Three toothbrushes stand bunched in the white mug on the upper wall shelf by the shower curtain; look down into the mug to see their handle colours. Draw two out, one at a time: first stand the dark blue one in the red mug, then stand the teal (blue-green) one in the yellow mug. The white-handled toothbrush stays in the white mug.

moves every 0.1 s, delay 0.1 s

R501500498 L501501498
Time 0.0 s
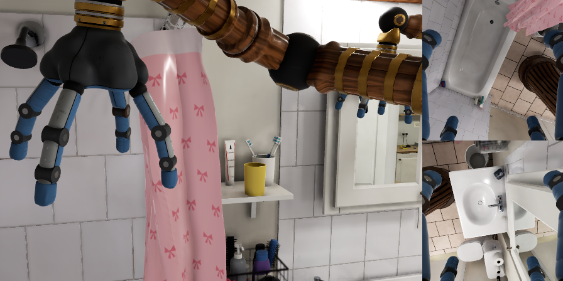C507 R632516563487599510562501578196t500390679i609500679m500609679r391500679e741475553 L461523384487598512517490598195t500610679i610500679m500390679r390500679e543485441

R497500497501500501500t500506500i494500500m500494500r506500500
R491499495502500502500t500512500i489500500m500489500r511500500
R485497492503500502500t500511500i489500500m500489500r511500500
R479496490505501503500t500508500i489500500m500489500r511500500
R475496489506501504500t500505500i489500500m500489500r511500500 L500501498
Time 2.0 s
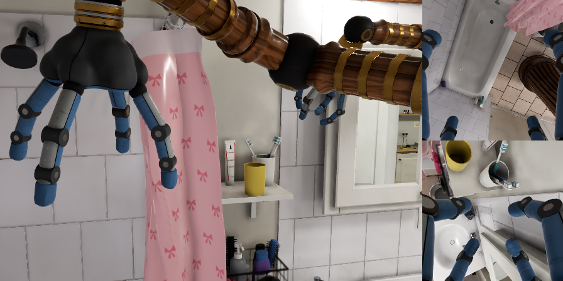C507 R583517565466585539565492575081t500445679i545500679m500545679r455500679e708465564 L461523383487598512517490598195t500610679i610500679m500390679r390500679e543485441

R487511519502500502500t500513499i486500499m500486499r514500499
R487511519502500502500t500513500i487500500m500487500r513500500
R487511519502500502500t500512500i495500500m500495500r505500500
R487511520502500501500t500512500i495500500m500495500r505500500
R487511520502500501500t500506500i498500499m500498499r502500499
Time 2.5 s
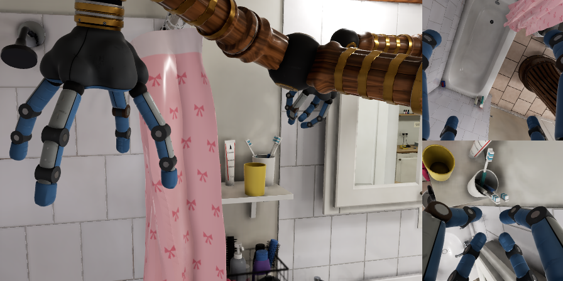C507 R574523576463583542566491575044t500465679i529500679m500529679r471500679e703470567 L461523384487598512517490598195t500610679i610500679m500390679r390500679e543485441

R487511519502500502500t500504498i488500496m500488496r512500496
R489509516502500502500t500502500i498500500m500498500r502500500
R492507512t500503499i497500499m500498499r502500499
R496505506501500501500t500510496i489500494m500489494r511500494
R499502502t500501501i503500501m500503501r497500501
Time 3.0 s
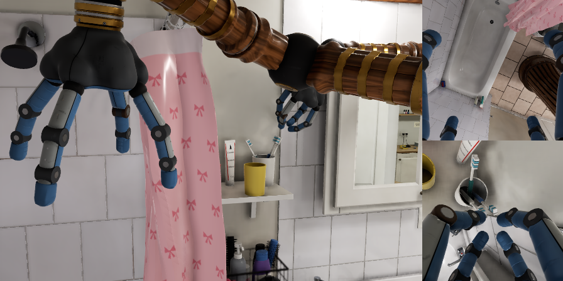C507 R567528586462581544566491575031t500472678i522500677m500523677r477500677e698474569 L461523384487598512517490598195t500610679i610500679m500390679r390500679e543485441

Rt500499500i500500501m500500501r500500501
Rt500504498i494500497m500493497r507500497
Rt500501500i501500500m500501500r499500500
Rt500505498i495500497m500495497r505500497
R501500498t500497503i509500504m500510504r490500504
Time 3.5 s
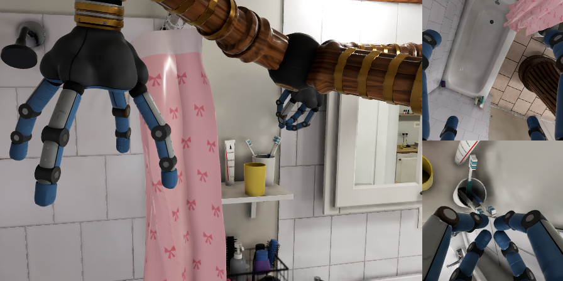C507 R567528586461581544566491575021t500477676i517500675m500517675r483500675e698475569 L461523383487598512517490598195t500610679i610500679m500390679r390500679e543485441

R502500497
R502500496
hold
Rm500501501r499500501
hold
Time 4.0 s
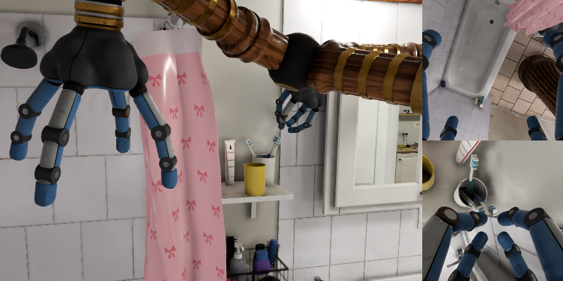C507 R567528586461581544566491575031t500475679i525500678m500525678r475500678e698475569 L461523383487598512517490598195t500610679i610500679m500390679r390500679e543485441

R500501500
R498505502
R496510505
R492516509
R489521512
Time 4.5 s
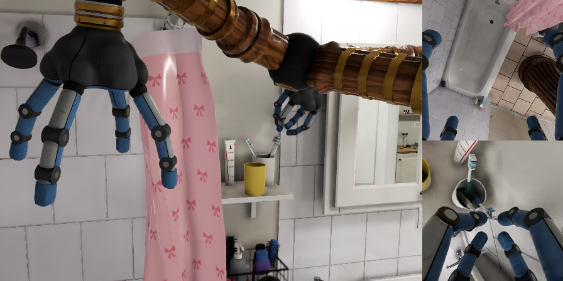C507 R566531588461581544566491575032t500475679i525500678m500526679r474500679e697476570 L461523383487598512517490598195t500610679i610500679m500390679r390500679e543485441

R490521511
R493517508t500503500i498500501m500496500r504500500
R495512505t500505500i496500501m500495500r505500500
R497509502t500501500i499500500m500498499r502500499
Rt500502499i496500498m500496498r504500498
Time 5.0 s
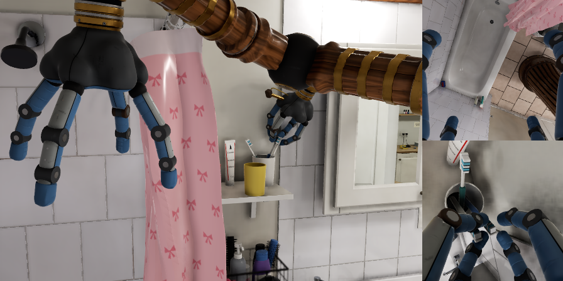C507 R561541594461581544566491575025t500478679i523500679m500522679r478500679e692482572 L461523384487598512517490598195t500610679i610500679m500390679r390500679e543485441

R501501500t500502499
R501500499i497500499m500497499r503500499
hold
hold
hold
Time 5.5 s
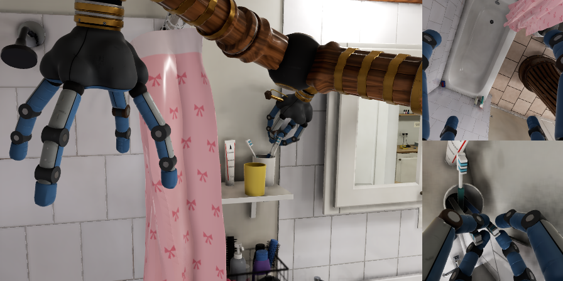C507 R561541594461581544566491575021t500480678i519500678m500520678r481500677e692483572 L461523384487598512517490598195t500610679i610500679m500390679r390500679e543485441

R503495499
R506489499
R508483499
R510479498
R507482495t500503501i498500502m500498502r502500502
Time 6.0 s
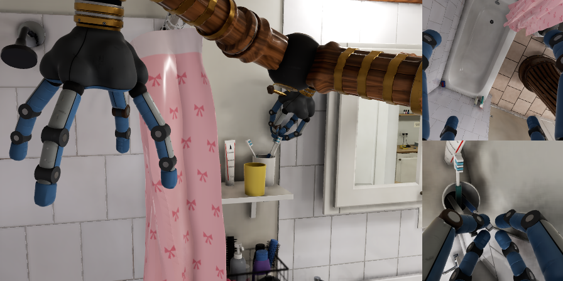C507 R563536594461581544566491575020t500480678i519500678m500519677r481500677e694481571 L461523384487598512517490598195t500610679i610500679m500390679r390500679e543485441

R504488495
R502494496t500504501i496500501m500497501r503500501
Rt500505500i494500500m500494500r506500500
Rt500505500i493500500m500494500r506500500
Rt500506500i493500500m500494500r506500500
